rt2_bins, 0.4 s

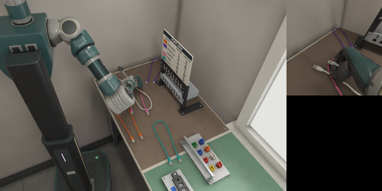R 261 -424 843, 44 28 -85, 53 -85 0, 2, tips 18 34 106, 18 58 109, 6 45 63, -11 44 55, -22 43 50. Base. Camera -835 -306 1908, 67 -12 -73, -18 -98 0

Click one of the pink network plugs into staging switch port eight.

0 92 108 128 128 128 119 255 128 128 128 128 128 128 128 128 128 128 128 128 128 128 128 128 128 128
